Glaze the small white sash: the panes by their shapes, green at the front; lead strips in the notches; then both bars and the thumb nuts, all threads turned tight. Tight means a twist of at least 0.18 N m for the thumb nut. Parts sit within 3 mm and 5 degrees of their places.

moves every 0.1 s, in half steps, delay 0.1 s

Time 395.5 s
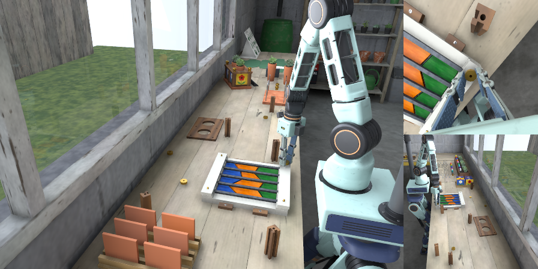C526 R589660522500600500592500539027e586515476

R495502496499614502500
R495502496497614500500
R495502496497612500500
R495502496499614502500
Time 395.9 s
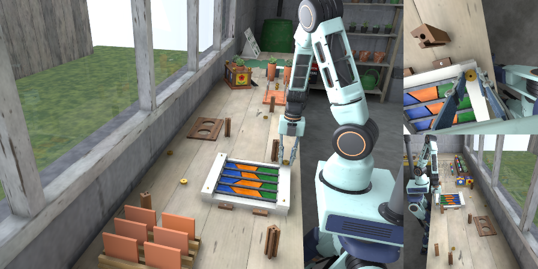C526 R589660522500600500590500457027e579517473

R495502496498616499500
R495502496498614499500
R494502495497614500500
R494504495499612502500
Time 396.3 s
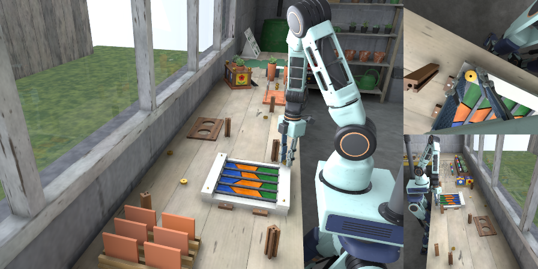C526 R589660522501600500526500403027e570521471

R494504495497614500500e445528488
R494504495497616500500e439534489
R494504495497614500500
R494504495497614500500
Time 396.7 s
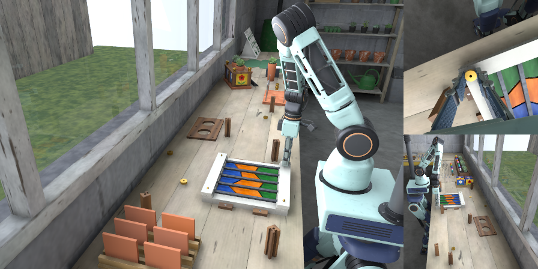C526 R589660522501600501444501417027e558527468

R494504495497614500500
R494504495497616500500
R494504495497616500500
R494504495497612500500
